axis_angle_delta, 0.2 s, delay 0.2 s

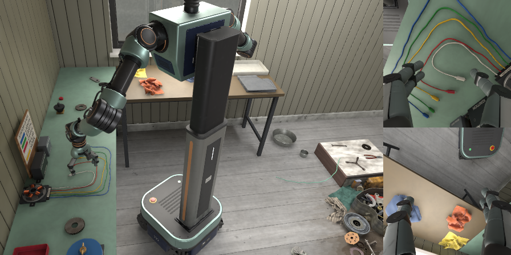R 352 -378 271, 0 0 -100, 0 100 0, 126, tips 0 -75 146, 12 74 147, -12 74 147. L 209 490 70, 0 0 -100, 3 100 0, 90, tips 0 54 145, 12 -53 147, -12 -53 147. Base. Camera -788 906 1123, 51 -60 -61, -72 -69 8

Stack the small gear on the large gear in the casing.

right position: 0.0 0.0 0.0
left position: -7.3 6.4 -0.2; rotation: -0.01 0.00 1.00 6.1; gripper: 9.0; thumb: 0.0 0.0 0.0; index: 0.0 0.0 0.0; middle: 0.0 0.0 0.0
base: 0.0 0.0 0.0
